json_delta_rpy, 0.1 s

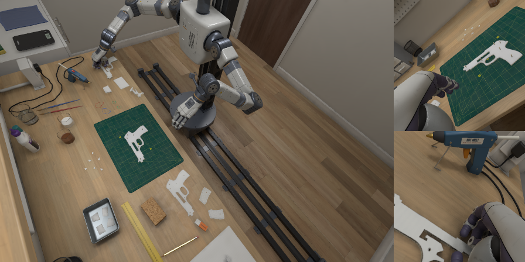R 612 -311 -3, -1 0 -100, 100 1 -1, 13, tips 17 27 106, 17 67 108, 6 44 75, -10 40 66, -21 39 59. L 445 439 190, 0 0 -100, -100 0 0, 96, tips 15 12 123, 21 -106 124, 4 -106 125, -13 -107 122, -28 -104 102. Base. Camera 780 869 948, -39 -38 -84, -81 57 12

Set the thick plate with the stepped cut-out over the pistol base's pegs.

{"right": {"grip": 0.10, "thumb": {"thumb_x": 0.9, "thumb_y": 4.1, "thumb_z": 0.0}, "index": {"index_x": 1.5, "index_y": -5.0, "index_z": 0.1}}}
